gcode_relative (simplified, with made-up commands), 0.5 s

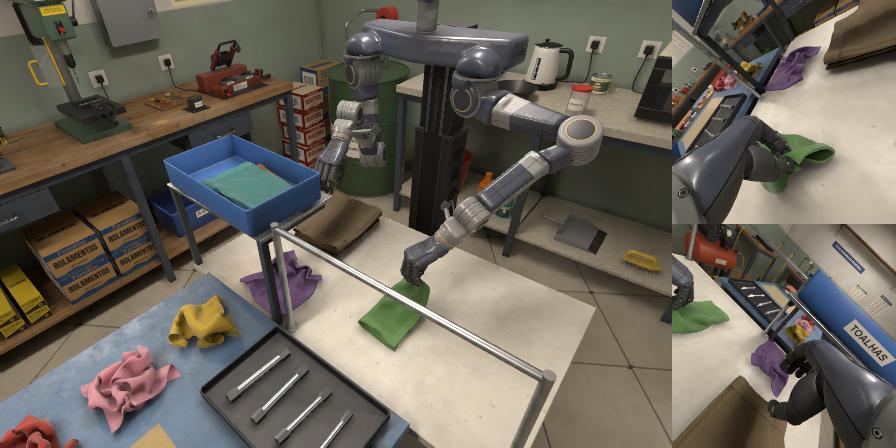R 406 -34 224, 20 7 -98, 93 32 21, 49, tips 15 15 124, 21 79 126, 4 79 126, -13 80 121, -27 82 109. L 434 299 80, 4 -3 -100, -77 64 -5, 1, tips 15 -41 125, 21 -56 126, 5 -56 126, -12 -49 121, -28 -51 109. Base. Camera 1129 740 845, -55 -59 -58, -71 70 -5

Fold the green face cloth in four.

T1 G91 G1 X0.0 Y0.0 Z0.0 A0.0 B0.0 C0.0 S49.6
T2 G91 G1 X4.9 Y-6.8 Z49.4 A-2.9 B-3.7 C6.2 S0.0
T2 M100 (index) 0.0 1.0 -0.8
